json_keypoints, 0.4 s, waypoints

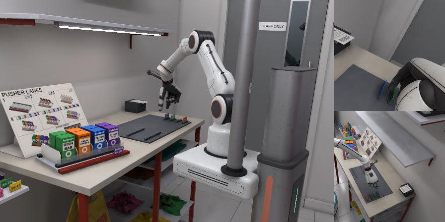R 718 -408 105, 17 5 -98, 18 -98 -2, 40, tips 22 24 176, 21 109 178, 9 62 105, -14 57 93, -30 55 84. Base. Camera -496 1087 513, 61 -76 -22, -77 -63 5
{"arm": {"points": [697.0, -414.5, 223.0, 712.5, -378.5, 105.6, 723.2, -437.5, 104.3], "thumb": [21.6, 24.0, 176.3], "index": [21.1, 108.9, 178.0], "middle": [8.8, 61.8, 105.1], "ring": [-13.9, 57.2, 93.3], "little": [-30.0, 55.5, 84.3]}, "base": [0.0, 0.0, 0.000]}

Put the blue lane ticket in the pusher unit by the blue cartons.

{"arm": {"points": [721.5, -478.7, 198.2, 738.2, -444.3, 80.6, 749.4, -503.6, 80.3], "thumb": [20.6, 24.2, 176.3], "index": [21.2, 109.3, 177.9], "middle": [8.8, 61.8, 104.7], "ring": [-13.9, 57.3, 92.9], "little": [-30.4, 56.3, 83.6]}, "base": [0.0, -0.1, 0.000]}
